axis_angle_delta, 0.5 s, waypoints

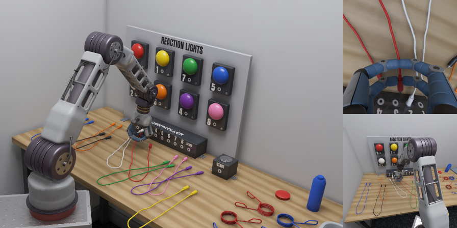R 735 -366 40, 7 10 -99, 54 83 13, 0, tips 19 -6 129, 18 5 129, -18 11 128, -18 -11 128. Base. Camera -925 -73 893, 89 -24 -39, -23 -97 8

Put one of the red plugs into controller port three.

position: 3.6 -0.8 -1.2; rotation: 0.31 -0.28 -0.91 19.0; thumb: -0.1 1.8 -1.6; index: 0.0 -2.8 -2.6; middle: 0.0 -2.8 -2.2; ring: 0.0 2.8 -2.3
base: 0.0 0.0 0.0
